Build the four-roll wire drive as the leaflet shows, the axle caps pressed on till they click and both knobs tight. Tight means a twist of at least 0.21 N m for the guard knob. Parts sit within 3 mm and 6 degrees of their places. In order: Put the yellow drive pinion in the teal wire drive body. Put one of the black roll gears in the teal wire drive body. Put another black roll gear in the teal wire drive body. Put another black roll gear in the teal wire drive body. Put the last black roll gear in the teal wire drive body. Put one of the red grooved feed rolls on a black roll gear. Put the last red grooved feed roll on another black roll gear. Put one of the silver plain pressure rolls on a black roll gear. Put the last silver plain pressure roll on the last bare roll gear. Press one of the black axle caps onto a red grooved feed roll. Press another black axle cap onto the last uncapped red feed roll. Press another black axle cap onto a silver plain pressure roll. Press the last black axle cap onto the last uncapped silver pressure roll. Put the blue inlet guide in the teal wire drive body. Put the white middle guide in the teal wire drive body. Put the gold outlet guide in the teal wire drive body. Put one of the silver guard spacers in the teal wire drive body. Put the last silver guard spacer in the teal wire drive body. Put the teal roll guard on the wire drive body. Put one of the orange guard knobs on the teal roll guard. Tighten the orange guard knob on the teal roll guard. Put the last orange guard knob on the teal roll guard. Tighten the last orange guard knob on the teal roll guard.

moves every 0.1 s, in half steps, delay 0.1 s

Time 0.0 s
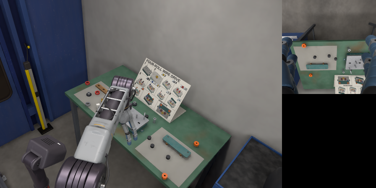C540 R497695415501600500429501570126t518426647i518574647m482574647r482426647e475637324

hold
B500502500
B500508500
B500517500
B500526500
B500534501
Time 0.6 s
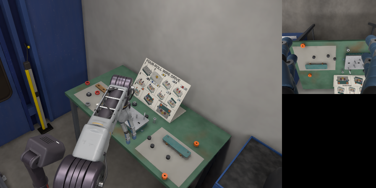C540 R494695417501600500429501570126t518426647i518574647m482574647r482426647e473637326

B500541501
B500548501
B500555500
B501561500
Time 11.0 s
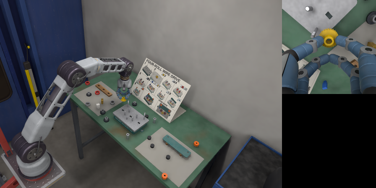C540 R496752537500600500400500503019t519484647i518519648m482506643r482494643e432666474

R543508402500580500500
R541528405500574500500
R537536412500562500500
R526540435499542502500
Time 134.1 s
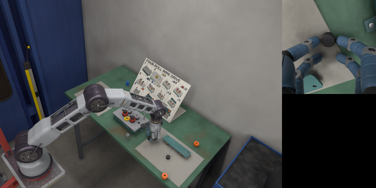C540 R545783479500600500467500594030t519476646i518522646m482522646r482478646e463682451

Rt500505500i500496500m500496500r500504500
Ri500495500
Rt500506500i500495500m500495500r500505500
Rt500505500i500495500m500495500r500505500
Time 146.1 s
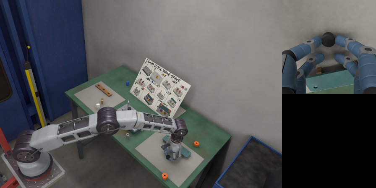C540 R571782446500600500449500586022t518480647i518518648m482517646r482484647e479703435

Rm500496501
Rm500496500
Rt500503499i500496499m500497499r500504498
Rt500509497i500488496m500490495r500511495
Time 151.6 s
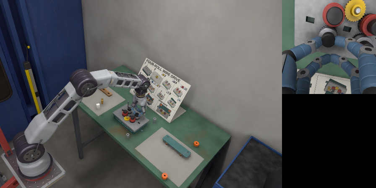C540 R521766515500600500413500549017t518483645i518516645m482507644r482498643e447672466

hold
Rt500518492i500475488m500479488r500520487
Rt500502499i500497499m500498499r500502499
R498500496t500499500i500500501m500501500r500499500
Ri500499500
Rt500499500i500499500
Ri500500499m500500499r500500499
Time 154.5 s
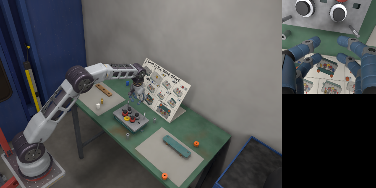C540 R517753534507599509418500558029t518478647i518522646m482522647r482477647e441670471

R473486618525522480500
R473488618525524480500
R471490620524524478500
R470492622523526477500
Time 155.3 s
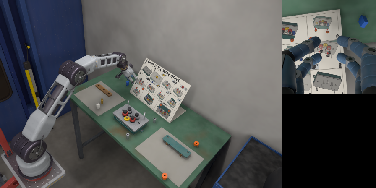C540 R508748584543585530442500581029t518478647i518522646m482522647r482477647e428676490

R475550608513516480500
R477566593511514483500
R486572565505508489500
R493566536503504492500
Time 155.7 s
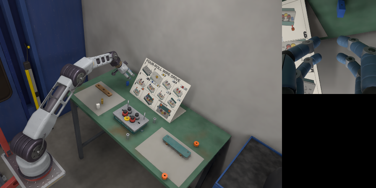C540 R504757606557576531453500588029t518478647i518522646m482522647r482477647e424692505

R498550513
R497536505
R499518502
hold
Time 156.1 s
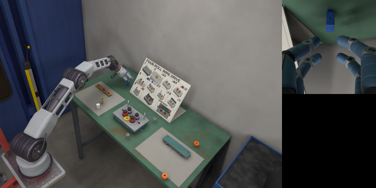C540 R503767611561573531454500589029t518478647i518522646m482522647r482477647e424700510

hold
hold
R498500499500504500500
R497500501501506498500
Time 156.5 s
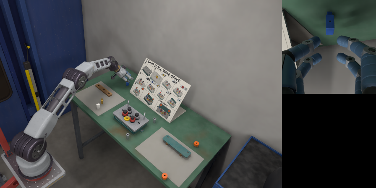C540 R503769611561573531454500589029t518478647i518522646m482522647r482477647e424701510

R496502499503508499500
R496506499502508501500
R497510501
R499514502
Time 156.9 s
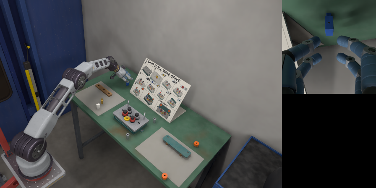C540 R502769611562573528459499591029t518478647i518522646m482522647r482477647e423701511

R501512498
R501514498
R500514500
R500512500
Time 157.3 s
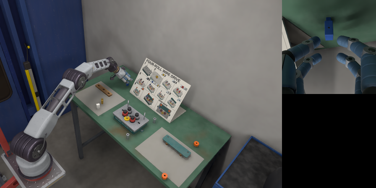C540 R502772611562573528459499591029t518478647i518522646m482522647r482477647e423703511

R500506500
hold
hold
Rt500503500i500499500m500498500r500503500
Rt500506500i500496500m500494500r500506500
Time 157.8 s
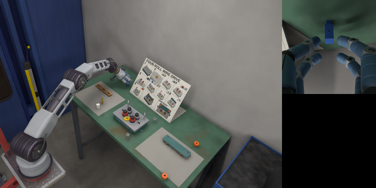C540 R502773611562573528459499591029t518478647i518522646m482522647r482477647e423703511

hold
Rt500506500i500496501m500494500r500506500
Rt500506500i500495501m500494500r500506500
Rt500506500i500495500m500494500r500506500
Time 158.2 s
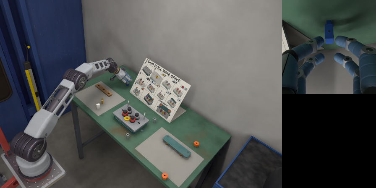C540 R502773611562573528459499591018t518485647i518519647m482516647r482484647e423703511

Rt500506500i500494500m500494500r500506500
Rt500501499i500498499m500494499r500506499
Rt500500499m500494499r500506499
Rm500494500r500506500
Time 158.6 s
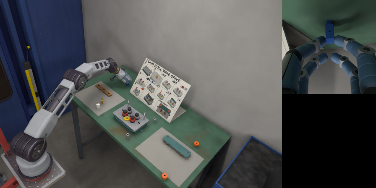C540 R502773611562573528459499591013t518488647i518516648m482510647r482491647e423703511

Ri500498499m500498500r500502500
Rt500513494i500481492m500485492r500515492
Rt500525487i500466481m500470479r500530479
Rt500532480i500457470m500461468r500539468
Ri500458471m500462470r500538470
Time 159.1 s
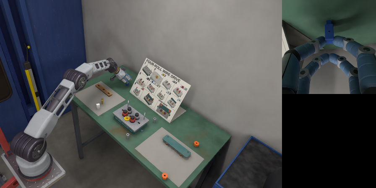C540 R502773611562573528459499591009t518489646i518514646m482505645r482495645e423703511

Rt500530481m500463471r500537471
hold
Rt500529482i500457471
hold
R500498500
R501484496
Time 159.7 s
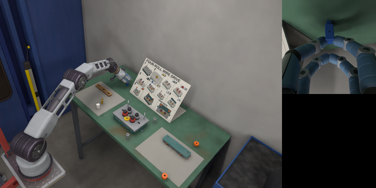C540 R502773611562573528459499591008t518490646i518514646m482505645r482495645e423703511

R498470484500504500500
R497466453500514500500
R495472420500526500500
R494474396500536500500
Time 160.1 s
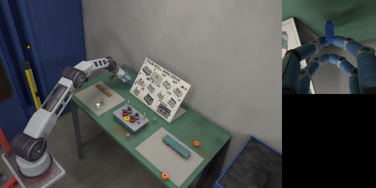C540 R501768605564573524465499594008t518490646i518514646m482505645r482495645e422698509

R494476386499544502500
R493476383499550502500
R494476381499554502500
R493476383500556500500
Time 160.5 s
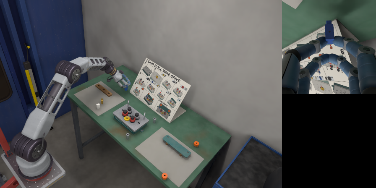C540 R500763581568573504496499600008t518490646i518514646m482505645r482495645e419683501

R496476382500558500500
R495476384499558502500
R496476382501558503500
R494478381500556500500
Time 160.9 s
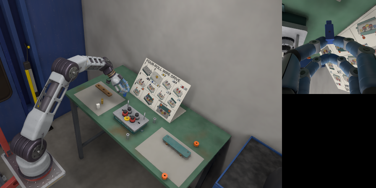C540 R498758556564574478534498594008t518490646i518514646m482505645r482495645e418674494

R496482382500552500500
R495492391499544502500
R497500402499534502500
R497514431499522502500
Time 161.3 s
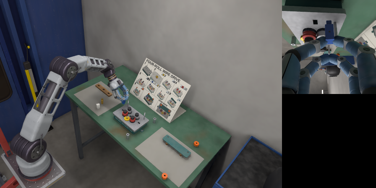C540 R496755533554574459563497577008t518490646i518514646m482505645r482495645e419668487

R499522458500514500500
R498524482
R500516493
R501510498499502502500
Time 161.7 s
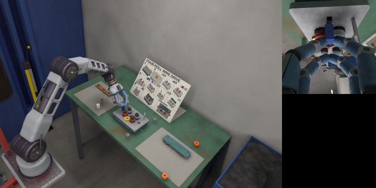C540 R496759524550574455570496572008t518490646i518514646m482505645r482495645e420666484

hold
hold
hold
R502502501
R502504504498498499500
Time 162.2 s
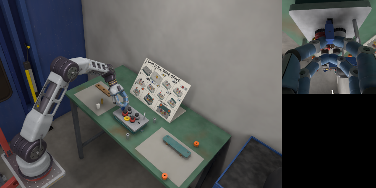C540 R496760524549574454570497571008t518490646i518514646m482505645r482495645e421667484

R503506502
R503508499
R504508498
R500508500
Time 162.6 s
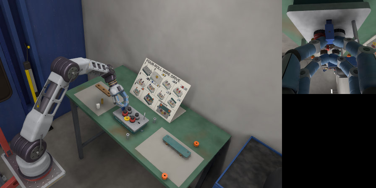C540 R497761525550574454570497572008t518490646i518514646m482505645r482495645e421667485

R499508502
R500510500
R500510500
R500508500
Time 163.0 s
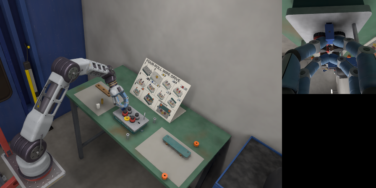C540 R497763525550574454570498572008t518490646i518514646m482505645r482495645e422668486

R500506500
hold
R501504498
hold
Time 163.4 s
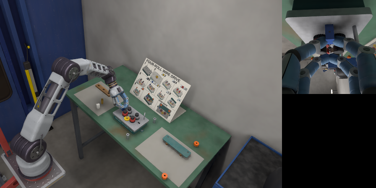C540 R496764525550574454570497572008t518490646i518514646m482505645r482495645e422668486

R500500500
hold
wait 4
Rt501525485i499462477m500467477r500533477
R501500498t500511495i500482493m500485492r500515492
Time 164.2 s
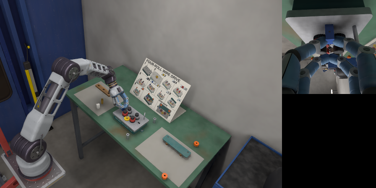C540 R496764525550574454570497572008t518490646i518514646m482505645r482495645e422668486

Rt499500500i500499500m500499500r500501500
Rt500499500i500501500m500501500r500499500
hold
Rt500500499i500500499m500500499r500500499
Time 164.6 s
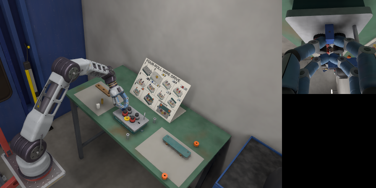C540 R496764525550574454570497572013t518488646i518516647m482507646r482493646e422668486

Rt500498499i500501499m500501499r500499499
Rt500496500i500503500m500502500r500498500
Ri500503500m500502500r500498500
Rt500498500i500502500m500503500r500497500
Rt500500501i500500501m500506501r500494501
